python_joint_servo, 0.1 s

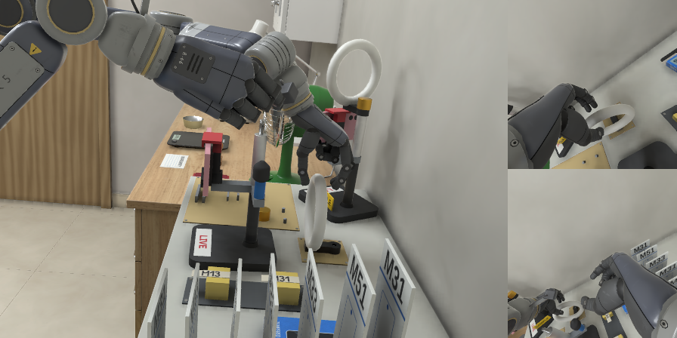R joints 21 53 -33 96 33 -71 76, 633 -71 326, 36 78 -50, 91 -42 0, 23, tips 15 20 125, 15 73 126, 7 44 74, -10 40 66, -21 39 59. L joints 16 85 -86 48 56 -64 50, 724 142 146, 0 0 -100, -98 -20 0, 38, tips 15 -20 125, 24 -74 125, 6 -73 125, -10 -41 66, -22 -39 59. Torso joints 585. Camera 734 -658 453, -15 92 -35, 98 20 9
right.servo_j([0.369, 0.926, -0.572, 1.683, 0.568, -1.244, 1.328])
right.gripper.move(0.023)
right.move_thumb(0.015, 0.020, 0.125)
right.move_index(0.015, 0.073, 0.126)
right.move_middle(0.007, 0.044, 0.074)
right.move_ring(-0.010, 0.040, 0.066)
right.move_little(-0.021, 0.039, 0.059)
left.servo_j([0.273, 1.484, -1.498, 0.832, 0.979, -1.113, 0.873])
left.gripper.move(0.038)
left.move_thumb(0.015, -0.020, 0.125)
left.move_index(0.024, -0.074, 0.125)
left.move_middle(0.006, -0.073, 0.125)
left.move_ring(-0.010, -0.041, 0.066)
left.move_little(-0.022, -0.039, 0.059)
torso.move(0.585)

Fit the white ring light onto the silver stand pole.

right.move_ring(-0.010, 0.041, 0.066)
right.move_little(-0.021, 0.039, 0.060)
left.gripper.move(0.032)
left.move_thumb(0.015, -0.026, 0.124)
left.move_index(0.024, -0.070, 0.125)
left.move_middle(0.006, -0.069, 0.125)
left.move_little(-0.021, -0.039, 0.059)
